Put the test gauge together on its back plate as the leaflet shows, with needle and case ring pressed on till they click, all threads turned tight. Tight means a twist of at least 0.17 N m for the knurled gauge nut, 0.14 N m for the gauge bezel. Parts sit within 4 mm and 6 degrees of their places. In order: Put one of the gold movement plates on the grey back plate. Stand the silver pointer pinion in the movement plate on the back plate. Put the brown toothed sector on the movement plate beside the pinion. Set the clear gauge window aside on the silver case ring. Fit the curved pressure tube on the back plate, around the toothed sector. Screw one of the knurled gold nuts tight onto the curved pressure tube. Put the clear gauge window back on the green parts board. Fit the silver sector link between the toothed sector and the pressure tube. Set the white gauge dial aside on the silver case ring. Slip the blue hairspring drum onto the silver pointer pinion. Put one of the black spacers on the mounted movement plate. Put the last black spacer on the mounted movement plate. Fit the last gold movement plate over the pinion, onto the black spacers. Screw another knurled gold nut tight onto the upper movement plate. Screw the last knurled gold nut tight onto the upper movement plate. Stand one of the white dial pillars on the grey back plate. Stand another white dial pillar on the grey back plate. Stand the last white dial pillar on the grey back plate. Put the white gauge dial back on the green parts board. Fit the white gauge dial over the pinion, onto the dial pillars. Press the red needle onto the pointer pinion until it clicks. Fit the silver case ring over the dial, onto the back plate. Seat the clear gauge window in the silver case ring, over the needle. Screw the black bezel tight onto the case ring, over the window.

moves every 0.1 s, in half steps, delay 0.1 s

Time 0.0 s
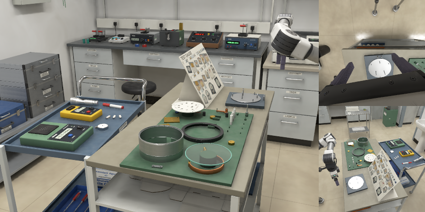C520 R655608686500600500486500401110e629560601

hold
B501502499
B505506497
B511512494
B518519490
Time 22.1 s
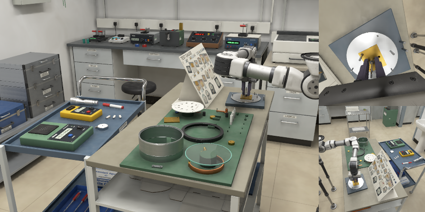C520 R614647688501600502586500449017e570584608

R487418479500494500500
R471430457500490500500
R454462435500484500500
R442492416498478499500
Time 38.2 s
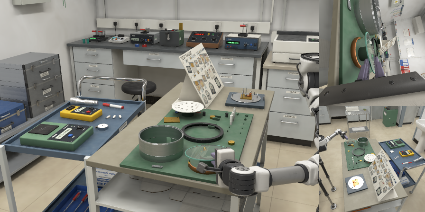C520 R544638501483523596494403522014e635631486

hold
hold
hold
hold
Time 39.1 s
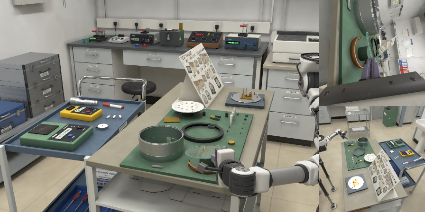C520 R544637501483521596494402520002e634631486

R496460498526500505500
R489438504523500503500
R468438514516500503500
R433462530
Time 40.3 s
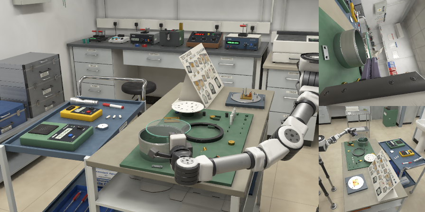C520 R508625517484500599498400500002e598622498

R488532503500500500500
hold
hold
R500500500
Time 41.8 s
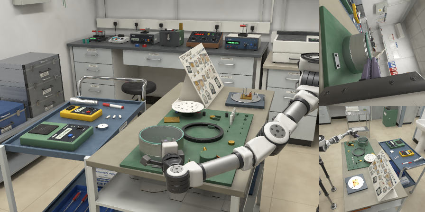C520 R504633519484500599499400500002e592622504

R499508502
R500506500
R500506500
R500500500500500500500
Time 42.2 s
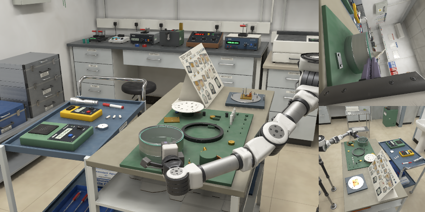C520 R504635519484499599499400499002e591622505

hold
hold
hold
hold
hold
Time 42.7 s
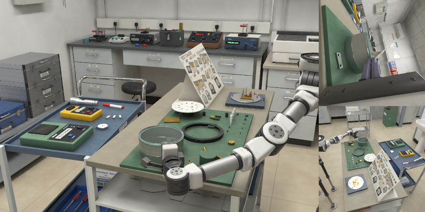C520 R504635519484500599499400499002e591622505

R500500500500500500510
R500500500499500497509
hold
R500500500500500500500
hold
R502500486
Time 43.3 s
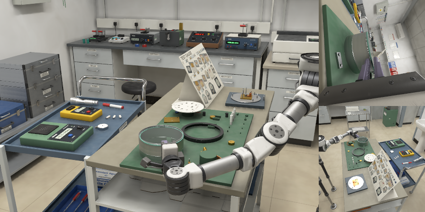C520 R504635519484500599498400500012e591622504

R506498466
R508472462499500497500
R508436477495500496533
R515432496485498485500
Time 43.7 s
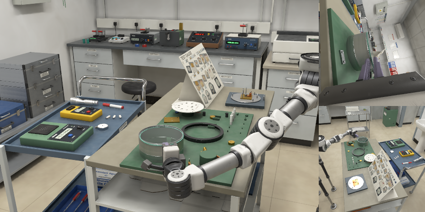C520 R504633514484500599498400500011e588617506

R526458511473498471500
R533484520467496460500
R536496528461492453500
R545508532453484447500
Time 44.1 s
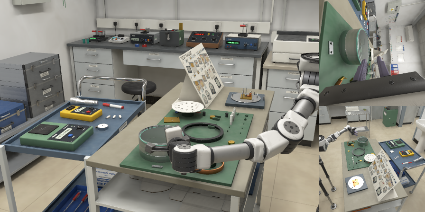C520 R509623515484519597480403516037e601615495

R551514533446478442500
R554516532445474441500
R552514531443468445500
R553514529441464449500
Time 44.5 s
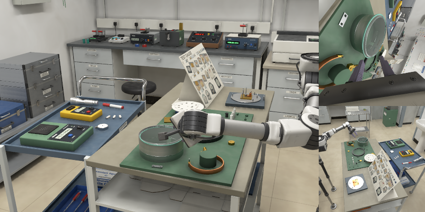C520 R519625522487557581442429540044e615605485

R554510527442458453500
R552510527442454458500
R553512525440450463500
R553516525439448470500
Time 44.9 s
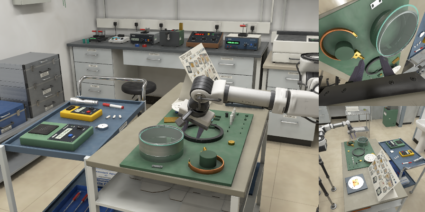C520 R530628528493588547412472539044e622582482

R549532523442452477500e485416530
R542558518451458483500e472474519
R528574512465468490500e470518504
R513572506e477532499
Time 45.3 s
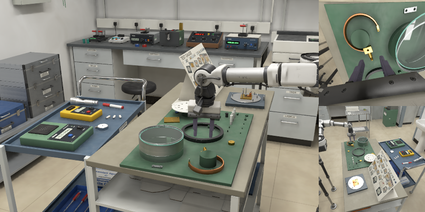C520 R540635532500600507401499512044e620565487

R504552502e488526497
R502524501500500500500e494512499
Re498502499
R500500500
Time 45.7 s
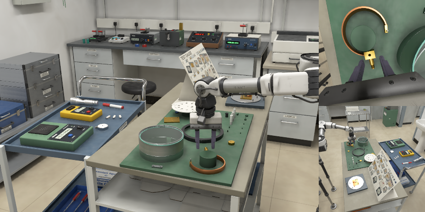C520 R542645533502600500400502505044e616570487

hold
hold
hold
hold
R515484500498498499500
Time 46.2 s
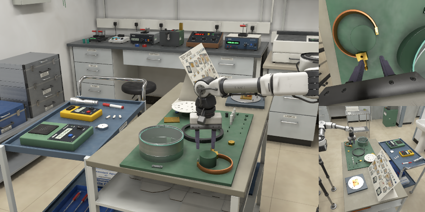C520 R542645533502600500400502505044e616570487

R529472499
R536490498500498500500
R531518498
R520524500
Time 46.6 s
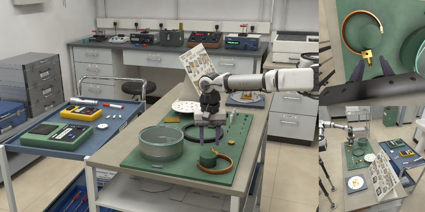C520 R546642533502600500400502504044e620567486

hold
hold
hold
hold
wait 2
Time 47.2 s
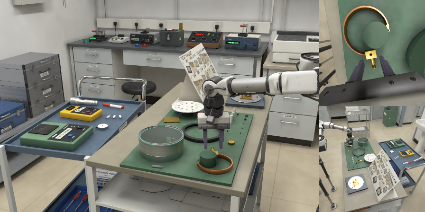C520 R549645533502600500400502504044e622568485

R500518500499500502500
R502534501
R502536501
R500524500
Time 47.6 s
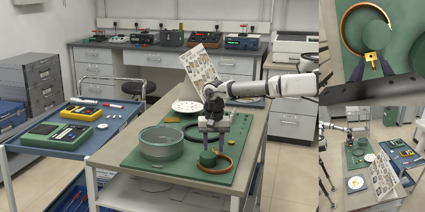C520 R549650533501600500400501504044e622569485

R500514500
hold
hold
R500500500499500502460
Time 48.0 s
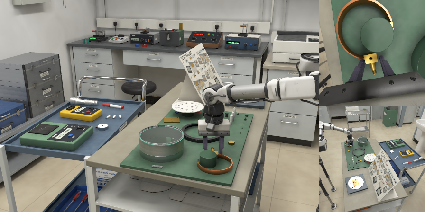C520 R549652533501600500400501504044e621571485

R500500500499500502460
R501500498500500500460
R501500498501500498460
hold
